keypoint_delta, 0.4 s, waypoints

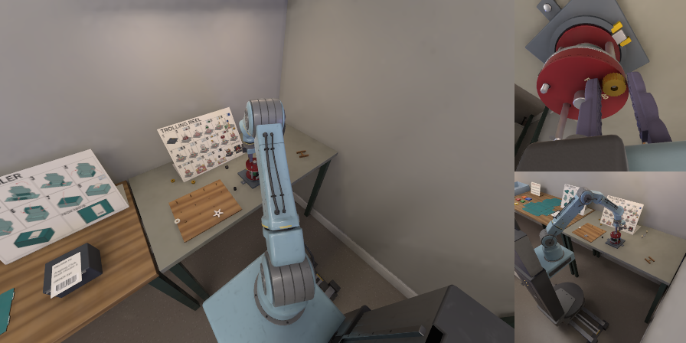R -35 597 707, 0 100 0, -24 0 97, 25. Base. Camera 1512, 0 70 72, 100 0 0

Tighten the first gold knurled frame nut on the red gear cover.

R508500507530500526470500476 B500500500
